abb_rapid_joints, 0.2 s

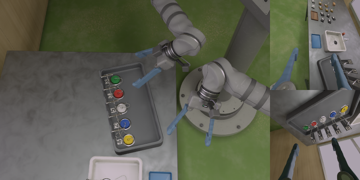R joints 82 3 -81 88 93 -143 -16, 628 14 211, 62 -33 -71, 55 83 10, 124. L joints 80 53 -77 114 87 -121 -33, 608 328 211, 55 35 -76, 71 -67 21, 124. Camera 905 540 1278, -19 -39 -90, -87 49 -3
T_ROB_R: MoveAbsJ [81.8,3.0,-81.5,87.6,93.1,-142.7,-16.2], vmax, fine, tool0;
T_ROB_R: g_MoveTo 123.6;
T_ROB_L: MoveAbsJ [80.0,52.8,-76.6,114.5,87.4,-120.6,-32.5], vmax, fine, tool0;
T_ROB_L: g_MoveTo 123.5;

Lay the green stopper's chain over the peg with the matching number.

Stop;
